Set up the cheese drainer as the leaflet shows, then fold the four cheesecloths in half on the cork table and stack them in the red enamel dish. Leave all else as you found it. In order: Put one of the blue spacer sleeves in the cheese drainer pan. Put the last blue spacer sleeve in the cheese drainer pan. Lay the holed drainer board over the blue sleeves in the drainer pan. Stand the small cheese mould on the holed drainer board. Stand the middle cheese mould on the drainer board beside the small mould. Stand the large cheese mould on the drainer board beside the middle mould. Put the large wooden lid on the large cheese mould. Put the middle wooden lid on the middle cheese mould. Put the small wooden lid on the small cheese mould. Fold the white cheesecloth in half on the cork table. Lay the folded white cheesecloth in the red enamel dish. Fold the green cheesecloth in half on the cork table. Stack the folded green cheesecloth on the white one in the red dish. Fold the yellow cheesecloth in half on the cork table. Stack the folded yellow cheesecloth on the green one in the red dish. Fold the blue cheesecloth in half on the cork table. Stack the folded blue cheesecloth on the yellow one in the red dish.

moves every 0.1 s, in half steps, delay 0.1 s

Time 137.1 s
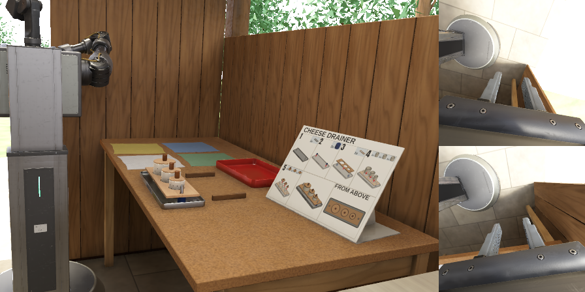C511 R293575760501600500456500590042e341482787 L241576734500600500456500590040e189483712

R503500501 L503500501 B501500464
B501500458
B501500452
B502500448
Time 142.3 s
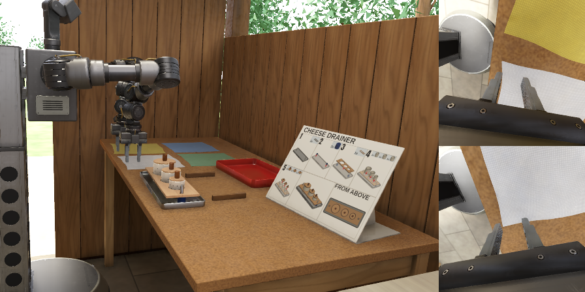C511 R409612673500600499592500540039e447512637 L386612724500600500592500540037e387512777

R499530498e501526502 L500530500
R500520500e501516502 L498520501
R500512500 L500512500
R500508500 L500508500
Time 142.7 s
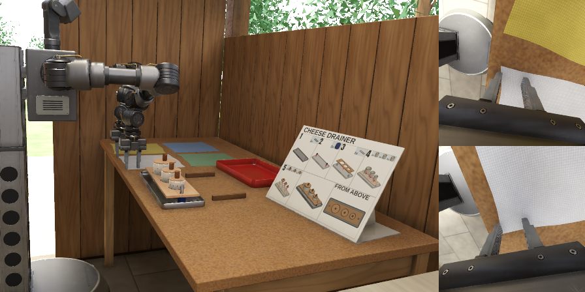C511 R408618673500600500592500539039e447518637 L385618724500600500592500540037e387519776

R500508500500500500497 L500508500
R500510500500500500496 L500510500
R500512500500500500509
R501512502500500500500
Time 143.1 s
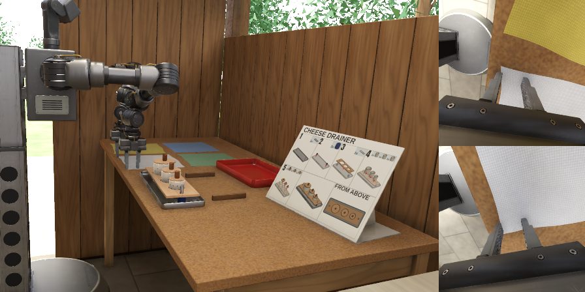C511 R408618673500600500592500539036e447518637 L385618724501600500592499540037e387519776

hold
R500512500
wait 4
R503508501500500500496 L503508501500500500496
R505506502500500500490 L505506502500500500490
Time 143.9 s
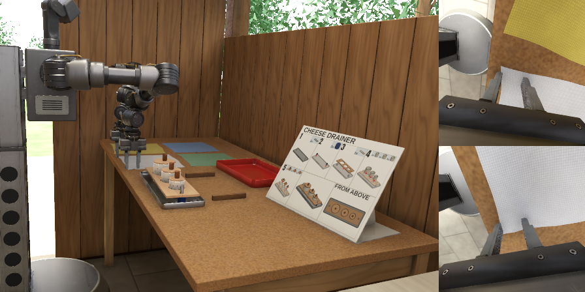C511 R408618673500600500592500539037e447518637 L385618724500600500592500539037e387519777

R505506502500500500490 L507504502500500500490
R507506502500500500497 L508504503500500500497
R508506503
R508506503500500500494 L508504503500500500492
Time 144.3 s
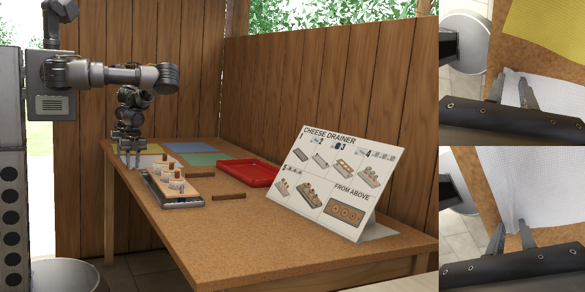C511 R409618673500600500592500539025e447518637 L386618724500600500592500539027e387519777

R508506503 L508504503
R508506503500500500496 L508504503500500500497
R510506503 L508504503
R508506503500500500495 L508504503500500500495
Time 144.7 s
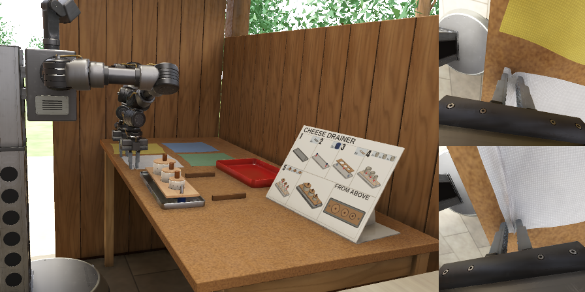C511 R410618674500600500592500540017e447518637 L387618724500600500592500539017e387519777

R510506503 L509504505
R507506502500500500497 L507504506500500500497
R508506503 L507504506
R508506503500502500497 L506504504500500500497
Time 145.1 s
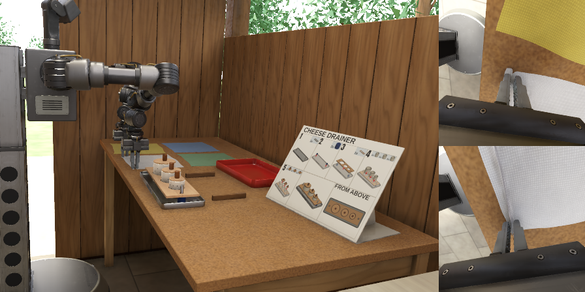C511 R411618674500600500592500540008e447518636 L388618724500600500592500539008e387519777

R510506503 L508506503
R507506502500500500505 L506506504500500500504
R507506502500500500495 L506504504500500500495
hold
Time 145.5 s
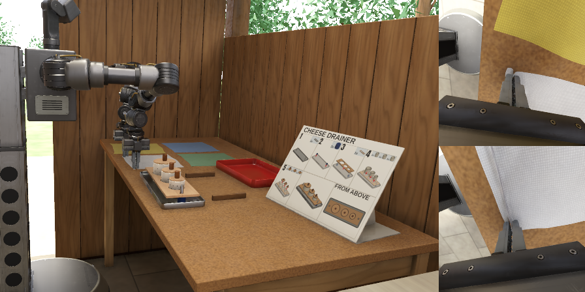C511 R412618675500600500592500539005e447518636 L389618725500600500592500539004e386519778

hold
hold
hold
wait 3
R504498500 L505498502
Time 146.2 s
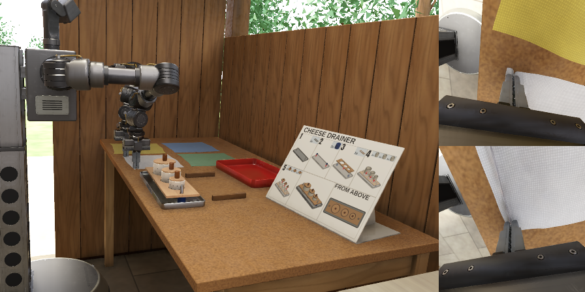C511 R412618675500600500592500539002e447518636 L389618725500600499592500539002e386519778

R507492502 L508492503
R512480504 L511480506
R513470506 L511472506
R516466507 L514466508
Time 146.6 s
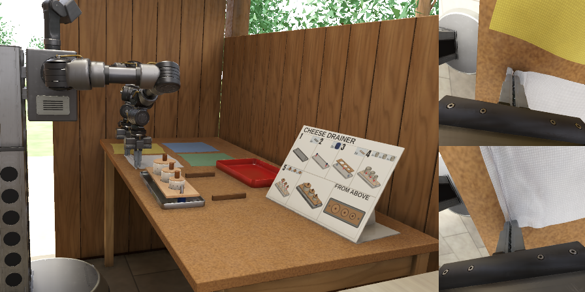C511 R414615675500600500592500539002e447516635 L391615726500600500592500539002e386517779

R521466509 L519464510
R528468511 L526468511
R530470512 L529470514
R531472514 L531472514
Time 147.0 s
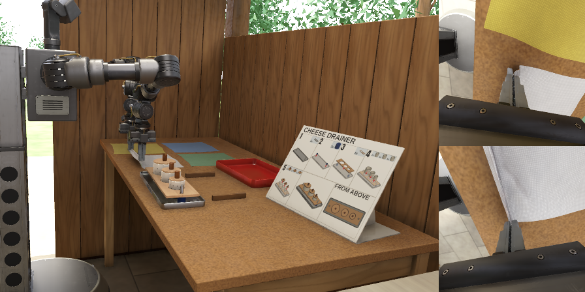C511 R418608677500600500592500539002e447510633 L395608728500600500592500539002e385511780

R531474514 L532472515
R534474515 L532474515e494472502
R534474515 L532474515
R534474515 L531474514
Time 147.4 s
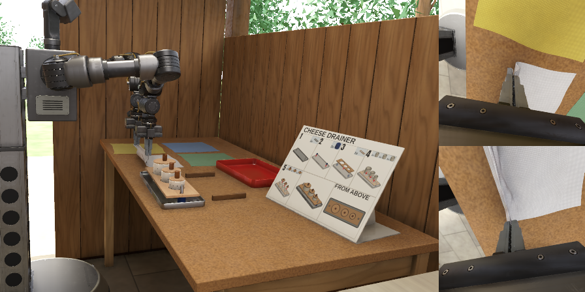C511 R425603680500600500592500539002e447506631 L402603731500600500592500539002e383506781

R533474513 L531476514
R528478511 L529478512
R523480510 L523482510
R518486508 L516484509
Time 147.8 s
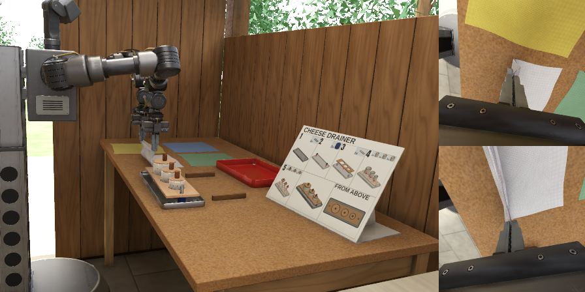C511 R431598683500600500592500539002e447502631 L408598733500600499592501539002e383502782

R513490506 L511490506
L506494504
hold
hold
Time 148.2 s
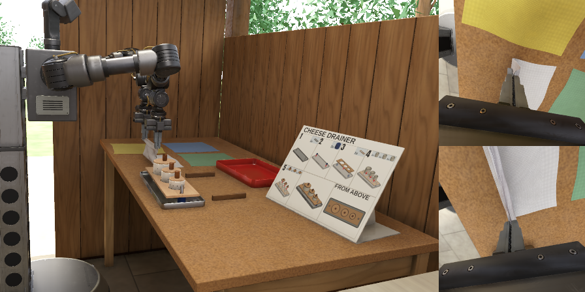C511 R433596684500600500592500539002e447500631 L410596734500600500592500539002e382500782

hold
hold
hold
hold
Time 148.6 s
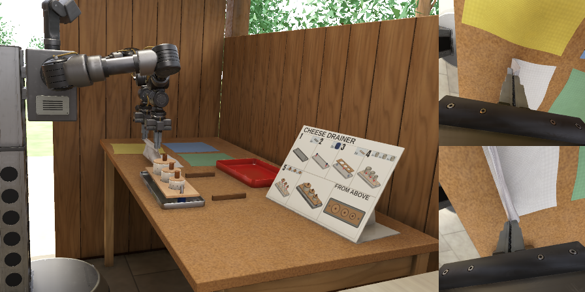C511 R433596684500600500592500539002e447500631 L410596734500600500592500539002e382500782

hold
hold
hold
hold
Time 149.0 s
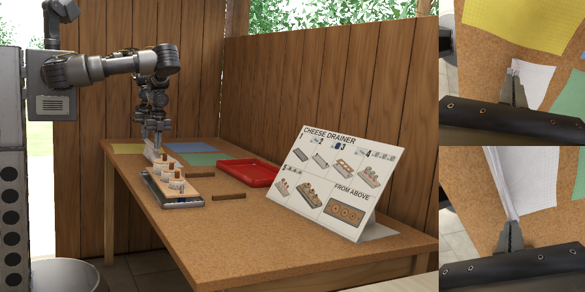C511 R433596684500600500592500539002e447500631 L410596734500600500592500539002e382500782

hold
hold
hold
hold
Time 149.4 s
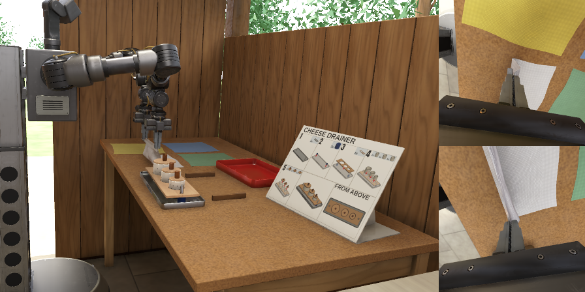C511 R433596684500600500592500539002e447500631 L410596734500600500592500539002e382500782

hold
hold
hold
hold
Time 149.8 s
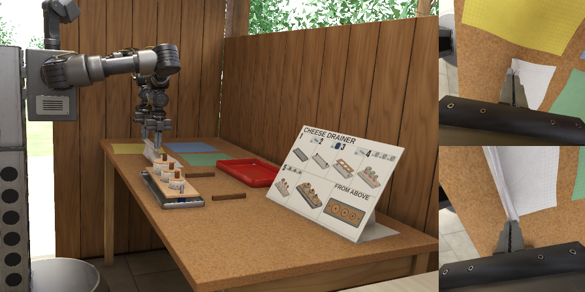C511 R433596684500600500592500539002e447500631 L410596734500600500592500539002e382500782

hold
hold
hold
hold
hold
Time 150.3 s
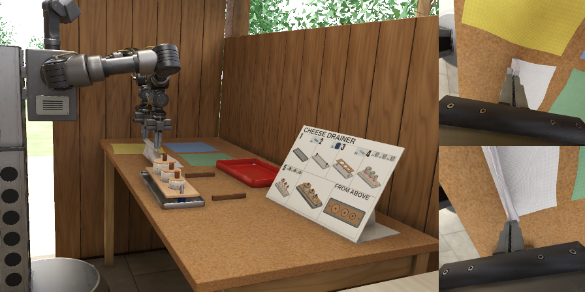C511 R433596684500600500592500539002e447500631 L410596734500600500592500539002e382500782

hold
hold
hold
hold
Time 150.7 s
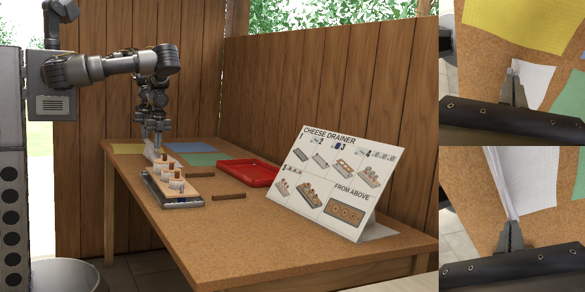C511 R433596684500600500592500539002e447500631 L410596734500600500592500539002e382500782

hold
hold
hold
hold
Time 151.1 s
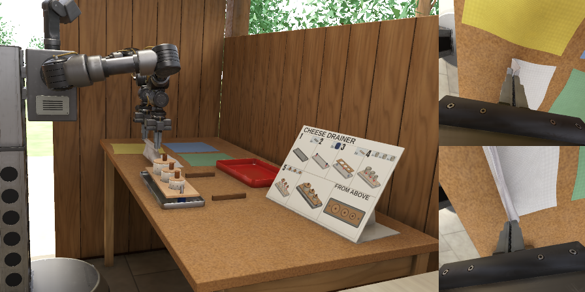C511 R433596684500600500592500539002e447500631 L410596734500600500592500539002e382500782

hold
hold
hold
hold
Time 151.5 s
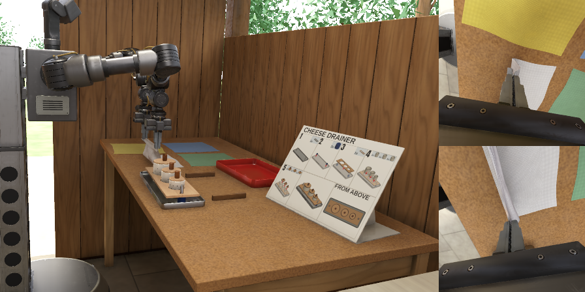C511 R433596684500600500592500539002e447500631 L410596734500600500592500539002e382500782

hold
hold
hold
R505502502 L505502502
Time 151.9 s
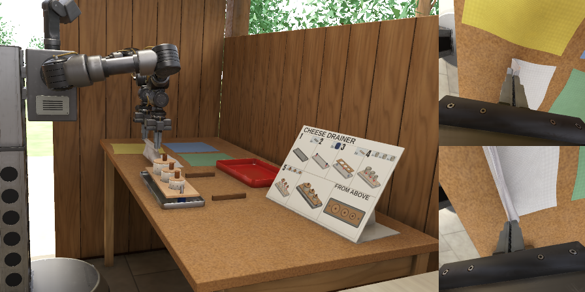C511 R433596684500600500592500539002e447500631 L410596734500600500592500539002e382500782

R512504504 L510504505
R518506508 L518508508
R523510510 L524510512
R529512512e498502511 L529512512
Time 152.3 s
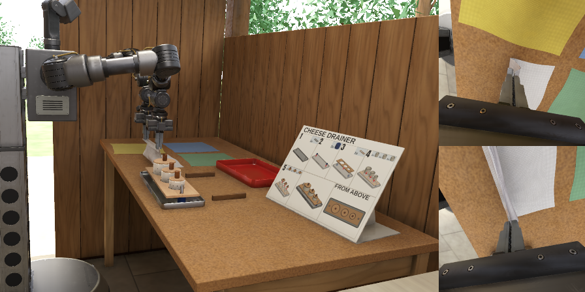C511 R435597685500600500592500539002e447501631 L412597735500600500592501539002e382501781

R531514514 L531512514
R531514514 L531516514
R529518512 L529518512
R529520512 L529520512
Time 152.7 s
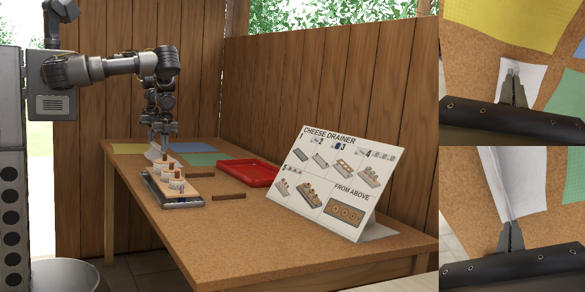C511 R441600687499600500592501539002e446502633 L418600738499600500592501539002e384503780

R529522512 L529520512
R526524511 L526524511
R524524512 L524526512
R523524510 L524526512
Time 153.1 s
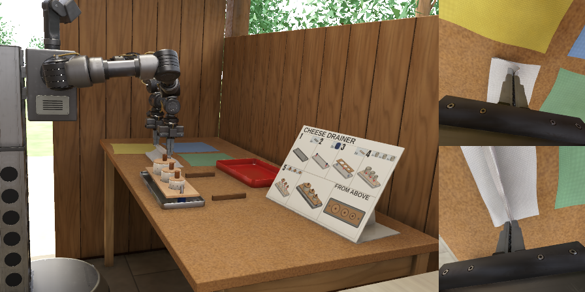C511 R447604690499600500592500539002e446506636 L424604740499600500592501539002e385507779

R523524510 L526524511
R525526509 L523524510e508512488
R526526511 L523526510
R521522509 L521522509
